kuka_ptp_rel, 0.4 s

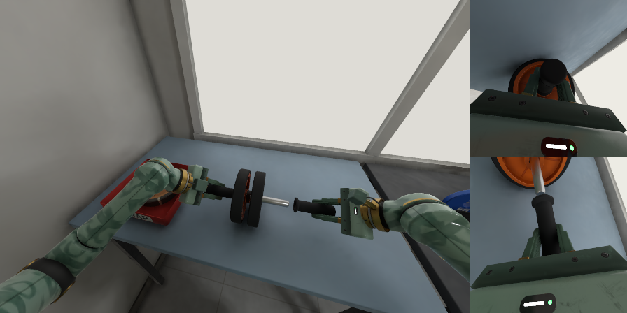R joints 31 52 -25 123 90 -70 -36, 487 -178 87, 42 63 -65, 86 -6 50, 31. L joints 32 36 -23 118 87 -83 -41, 508 128 78, 40 -66 -64, 83 -4 56, 31. Torso joints 269. Base. Head 10 38. Camera 180 15 496, 77 14 -62, 17 -98 0

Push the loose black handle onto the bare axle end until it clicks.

R: PTP_REL {A1 1.38, A2 -1.61, A3 -1.80, A4 0.67, A5 -2.36, A6 -1.28, A7 2.59}
R: GRIP(0.4)
L: GRIP(0.0)
